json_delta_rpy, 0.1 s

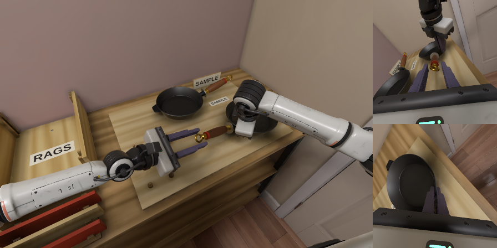R 506 -360 39, 23 -36 -90, -73 55 -41, 5. L 492 -163 88, 31 -91 -26, -92 -21 -34, 40. Head -16 46. Camera 147 -22 540, 67 -19 -72, -27 -96 0

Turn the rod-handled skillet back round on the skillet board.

{"right": {"grip": 0.00}, "left": {"position": {"x": 0.4, "y": 0.2, "z": -0.2}, "rotation": {"roll": -3.3, "pitch": 10.9, "yaw": 2.8}}}
